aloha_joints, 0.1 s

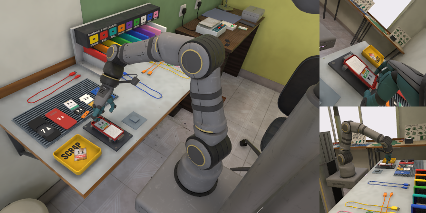R joints 16 15 10 105 35 73 -109, 414 58 41, -9 0 -100, 0 100 0, 31, tips 13 10 91, 13 69 91, 5 37 62. Torso joints 445. Base. Camera 10 416 586, 35 -65 -67, -82 -56 11
[0.287, 0.263, 0.180, 1.830, 0.618, 1.279, -1.898, 0.38, 0.013, 0.010, 0.091, 0.013, 0.069, 0.091, 0.005, 0.037, 0.062, 0.445, 0.000, 0.000, 0.000]

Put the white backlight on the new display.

[0.279, 0.404, 0.171, 1.627, 0.586, 1.331, -1.859, 0.39, 0.013, 0.009, 0.091, 0.012, 0.069, 0.091, 0.005, 0.037, 0.061, 0.445, 0.000, 0.000, 0.000]
